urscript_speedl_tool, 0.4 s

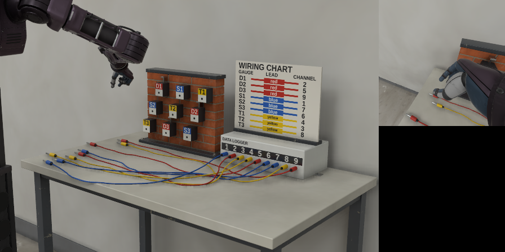R -283 309 2141, -44 82 38, 65 0 76, 11, tips 12 22 105, 12 56 105, 5 36 62, -8 34 55, -18 32 50. Base. Camera 561, 0 22 98, 100 0 0

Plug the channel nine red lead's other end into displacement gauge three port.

speedl(in_tool([-0.035, 0.001, 0.051, 0.00, 0.00, 0.00]), a=5)
rq_move(219)
set_thumb([0.000, 0.000, 0.000])
set_index([0.000, 0.000, 0.000])
set_middle([0.000, 0.000, 0.000])
set_ring([0.000, 0.000, 0.000])
set_little([0.000, 0.000, 0.000])
set_base([0.000, 0.000, 0.000])
